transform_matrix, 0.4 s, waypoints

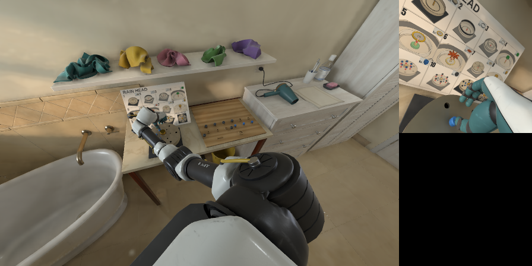R 650 -332 955, 6 -8 -100, 62 -78 9, 27, tips 15 26 125, 24 68 126, 6 68 125, -10 39 62, -22 39 56. Base. Head -47 48. Camera 46 -61 1558, 46 -49 -74, -73 -68 0
matrix: 0.785 0.616 0.057 0.650 0.619 -0.782 -0.075 -0.332 -0.001 0.094 -0.996 0.955; gripper: 0.027; thumb: 0.015 0.026 0.125; index: 0.024 0.068 0.126; middle: 0.006 0.068 0.125; ring: -0.010 0.039 0.062; little: -0.022 0.039 0.056
base: 0.000 0.000 0.000
head: -0.820 0.837

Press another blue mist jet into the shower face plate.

matrix: 0.785 0.616 0.062 0.650 0.619 -0.781 -0.081 -0.333 -0.001 0.102 -0.995 0.939; ring: -0.010 0.040 0.066; little: -0.021 0.039 0.060
